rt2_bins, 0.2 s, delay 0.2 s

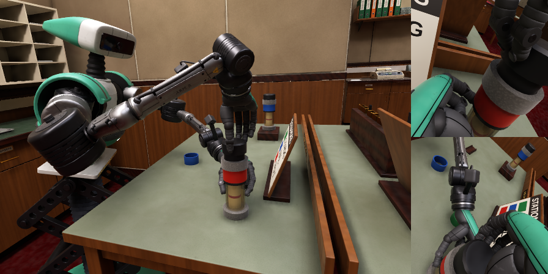R 491 -383 994, -2 0 -100, 32 95 0, 52, tips 15 12 124, 21 79 125, 4 81 125, -13 74 122, -27 76 109. L 497 -381 865, -31 -81 -50, -93 36 0, 29, tips 14 -16 124, 15 -76 125, 6 -45 63, -10 -42 56, -22 -42 51. Base. Camera 383 -944 1171, 8 96 -27, 99 -10 -6

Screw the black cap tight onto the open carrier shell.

0 128 128 126 128 128 128 154 128 128 128 128 128 128 128 128 128 128 128 128 128 128 128 128 128 128 128 128 128 220 128 128 128 128 128 128 128 128 128 128 128 128 128 128 128 128 128 128
